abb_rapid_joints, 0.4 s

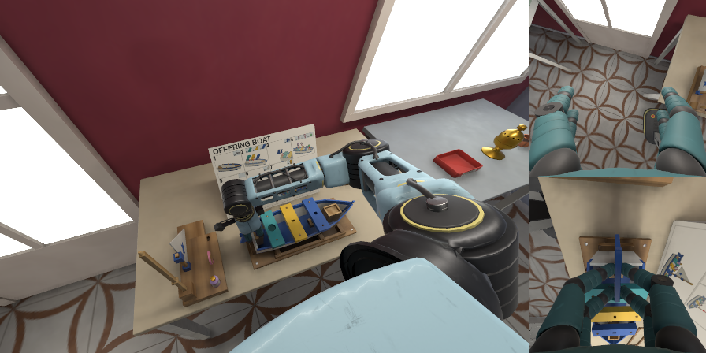R joints 53 47 -85 110 54 -87 80, 385 -194 129, 1 -17 -99, 97 -24 5, 1, tips 19 -8 130, 19 9 131, -19 8 131, -19 -10 131. L joints 117 100 -85 123 -95 97 -70, 401 450 496, 44 13 -89, 3 -99 -13, 112, tips 19 66 131, 19 -66 131, -19 -66 131, -19 66 131. Torso joints 910. Base. Camera 116 -44 756, 52 -38 -76, -59 -81 0
T_ROB_R: MoveAbsJ [53.1,46.6,-85.4,109.8,53.9,-86.6,80.2], vmax, fine, tool0;
T_ROB_R: g_MoveTo 1.2;
T_ROB_R: Set_thumb [18.8,-8.4,130.0];
T_ROB_R: Set_index [18.6,9.1,130.7];
T_ROB_R: Set_middle [-18.6,7.6,130.9];
T_ROB_R: Set_ring [-18.6,-9.8,130.5];
T_ROB_L: MoveAbsJ [116.7,99.9,-85.3,122.7,-94.5,97.1,-69.7], vmax, fine, tool0;
T_ROB_L: g_MoveTo 111.7;
T_ROB_L: Set_thumb [18.6,66.1,131.0];
T_ROB_L: Set_index [18.6,-66.1,131.0];
T_ROB_L: Set_middle [-18.6,-66.1,131.0];
T_ROB_L: Set_ring [-18.6,66.1,131.0];
Set_torso [910.1];
Set_base [0.0,0.0,0.0];

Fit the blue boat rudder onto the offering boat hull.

T_ROB_R: MoveAbsJ [52.4,47.4,-84.9,110.2,53.8,-84.3,79.8], vmax, fine, tool0;
T_ROB_R: g_MoveTo 0.0;
T_ROB_R: Set_thumb [18.7,13.8,117.9];
T_ROB_R: Set_index [18.6,-26.2,105.1];
T_ROB_R: Set_middle [-18.6,-26.6,104.5];
T_ROB_R: Set_ring [-18.6,25.4,105.0];
Set_base [-0.1,-0.2,0.0];
